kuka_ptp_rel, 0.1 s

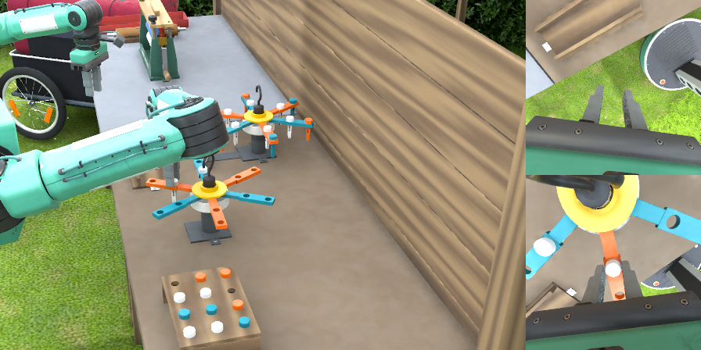R joints 108 20 -109 106 -77 74 -54, 516 -17 135, 1 1 -100, -71 -71 -1, 24. L joints 101 72 -80 124 105 -105 5, 438 343 256, 1 -1 -100, -77 -64 0, 28. Torso joints 591. Base. Camera -44 -1518 1038, 42 77 -49, 88 -47 1

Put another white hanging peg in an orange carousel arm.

R: PTP_REL {A1 -0.05, A2 -0.09, A3 0.00, A4 -0.08, A5 -0.02, A6 -0.01, A7 0.02}
R: GRIP(31.5)
